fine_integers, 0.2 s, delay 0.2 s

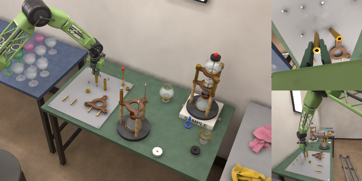R 882 203 107, 0 0 -100, 76 -65 0, 19. Base. Camera 559 -1426 1556, 26 67 -69, 95 -32 4
88235,20296,10732,28512,13078,10,1911,0,0,0

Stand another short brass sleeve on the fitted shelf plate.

90548,15940,18895,27484,15112,40,1122,2,2,2
